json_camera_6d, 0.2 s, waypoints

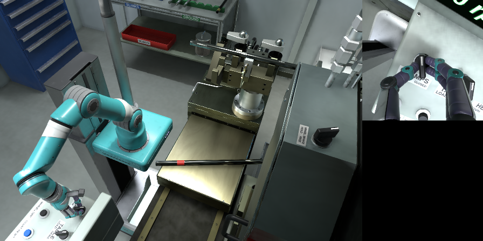R -356 304 896, 28 60 75, 10 75 -65, 8, tips 0 -12 122, 10 10 124, -10 11 123. Camera 949, -1 -65 -76
{"arm": {"position": [-0.356, 0.304, 0.896], "rotation": [0.954, -0.258, -0.153, 0.100, 0.754, -0.649], "gripper": 0.008, "thumb": [0.000, -0.012, 0.122], "index": [0.010, 0.010, 0.124], "middle": [-0.010, 0.011, 0.123]}}

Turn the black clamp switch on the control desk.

{"arm": {"position": [-0.356, 0.305, 0.896], "rotation": [0.954, -0.258, -0.153, 0.100, 0.754, -0.649], "gripper": 0.000, "thumb": [0.000, 0.000, 0.118], "index": [0.010, 0.001, 0.120], "middle": [-0.010, 0.003, 0.121]}}
